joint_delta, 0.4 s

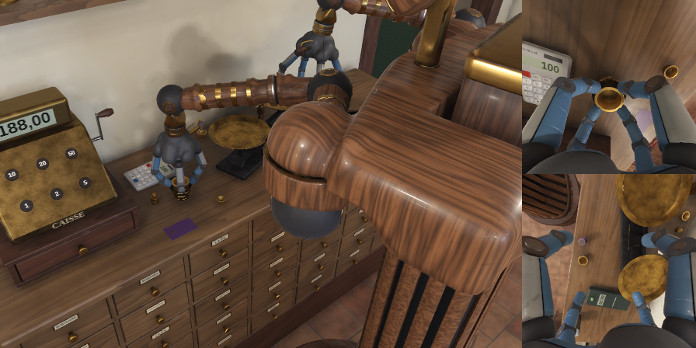R joints 81 90 -75 129 101 -92 89, 516 -365 264, 8 14 -99, 77 -64 -3, 157, tips 0 -91 179, 85 0 179, 0 85 179, -85 0 179. L joints -66 87 100 102 -83 -80 15, 663 54 59, 3 -1 -100, -61 -79 -1, 48, tips 0 34 178, 34 0 178, 0 -33 178, -34 0 178. Torso joints 368. Base. Camera -232 742 973, 50 -60 -62, -75 -66 2

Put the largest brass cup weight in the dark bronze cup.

R500500500500500500500470t500514500i482500500m500482500r518500500 L500500500500501501500505t500502500i503500500m500497499r497500500 B500500500
